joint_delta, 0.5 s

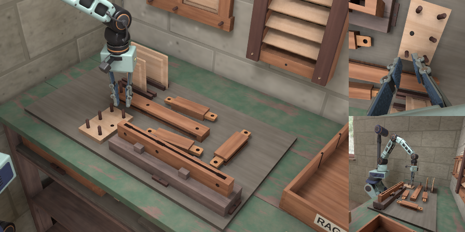R joints 30 30 0 100 0 50 -42, 463 -247 103, 0 0 -100, -21 98 0, 26. Torso joints 312. Base. Camera -476 -742 878, 74 25 -62, 33 -94 2

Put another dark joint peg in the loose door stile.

R501533500515500453499500 B500500500
